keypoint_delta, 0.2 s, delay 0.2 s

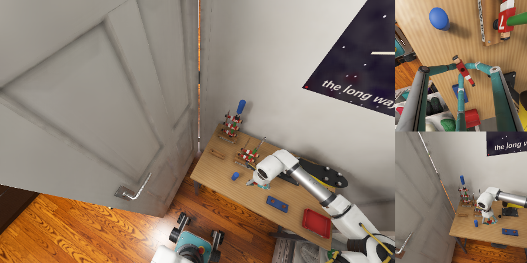R 321 916 205, 13 99 2, 95 -13 29, 22, tips 0 -18 200, 15 8 200, -15 8 199. Base. Camera 985, 0 86 51, 100 1 0

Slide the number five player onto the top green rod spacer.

R495414521507499514482504486t500504499i492495497m504499499
